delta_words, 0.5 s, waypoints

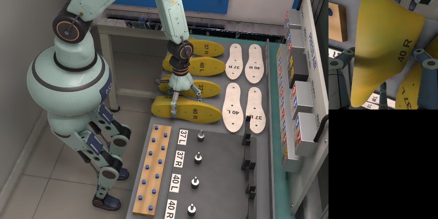R 70 1093 1035, 4 99 -16, 42 13 90, 121, tips 0 -69 147, 60 35 146, -58 34 147. Base. Camera 1137, 0 74 68, 100 0 0

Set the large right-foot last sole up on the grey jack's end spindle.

R right 0 close 13t500508500i501500500m511493500 B500500500
